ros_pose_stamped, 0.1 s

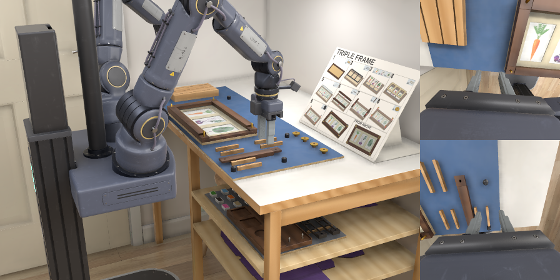R 423 -204 102, -1 -1 -100, 0 -100 1, 39. L 342 451 122, 0 0 -100, 0 -100 0, 39. Camera -257 -1450 653, 35 86 -37, 92 -38 -3
right_pose: {position: {x: 0.4228, y: -0.2039, z: 0.1018}, orientation: {x: 1.000, y: -0.002, z: -0.003, w: 0.003}}
right_gripper: {position: 0.0393}
left_pose: {position: {x: 0.3417, y: 0.4511, z: 0.1216}, orientation: {x: 1.000, y: 0.002, z: 0.001, w: 0.001}}
left_gripper: {position: 0.0390}

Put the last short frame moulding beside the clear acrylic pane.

right_pose: {position: {x: 0.4381, y: -0.1578, z: 0.0952}, orientation: {x: 1.000, y: -0.002, z: 0.001, w: -0.001}}
left_pose: {position: {x: 0.3418, y: 0.4512, z: 0.1214}, orientation: {x: 1.000, y: 0.002, z: 0.000, w: 0.000}}
